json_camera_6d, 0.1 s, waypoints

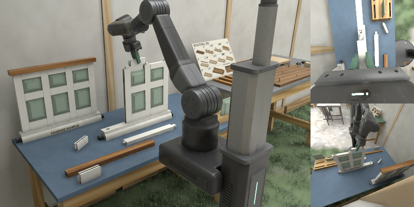R -102 -241 1729, 26 80 54, 63 28 -73, 19. Base. Camera 821, 0 -93 -37
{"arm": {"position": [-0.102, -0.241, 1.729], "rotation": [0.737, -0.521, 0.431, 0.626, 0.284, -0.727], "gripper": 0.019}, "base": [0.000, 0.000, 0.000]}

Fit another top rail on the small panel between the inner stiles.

{"arm": {"position": [-0.104, -0.231, 1.731], "rotation": [0.737, -0.521, 0.431, 0.626, 0.284, -0.727], "gripper": 0.000}, "base": [0.000, 0.000, 0.000]}
